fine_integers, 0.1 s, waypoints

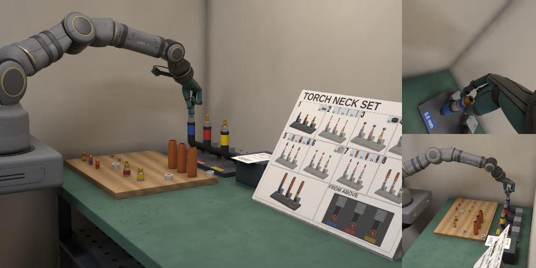R 679 195 162, 0 0 -100, 95 30 0, 0, tips 2 30 104, 23 47 105, 6 38 59. Base. Camera -169 -1265 396, 51 84 -18, 86 -52 1
67856,19514,16173,-18540,-25333,8,0,202,2992,10443,2335,4652,10481,569,3753,5877,0,0,0

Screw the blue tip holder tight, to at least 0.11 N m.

67878,19512,16227,-18543,-25335,6,68,1236,3589,10368,1835,3852,10181,568,3747,5793,0,-4,1
